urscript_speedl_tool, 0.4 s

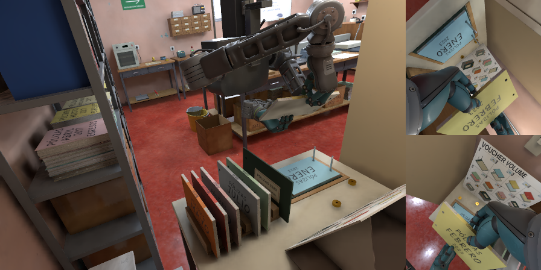R 293 235 651, -23 75 62, 38 65 -66, 17, tips 15 31 124, 24 64 125, 6 62 125, -10 40 66. L 265 331 734, 29 -61 -74, -27 -79 55, 3, tips 17 -35 124, 21 -54 126, 3 -52 124, -13 -49 122. Base. Camera 569, -6 45 89, 99 12 0

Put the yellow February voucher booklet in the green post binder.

speedl(in_tool([-0.089, 0.013, -0.041, -0.15, -0.10, -0.36]), a=5) # right
rq_move(214) # right
set_thumb([0.000, 0.000, 0.000]) # right
set_index([0.000, -0.006, 0.001]) # right
set_middle([0.000, 0.000, 0.000]) # right
set_ring([0.000, 0.000, 0.000]) # right
speedl(in_tool([0.006, -0.010, -0.041, 0.10, 0.00, -0.01]), a=5) # left
rq_move(255) # left
set_thumb([0.000, 0.000, 0.000]) # left
set_index([0.000, 0.000, 0.000]) # left
set_middle([-0.001, -0.003, 0.002]) # left
set_ring([0.000, 0.000, 0.000]) # left
set_base([0.000, 0.000, 0.000])
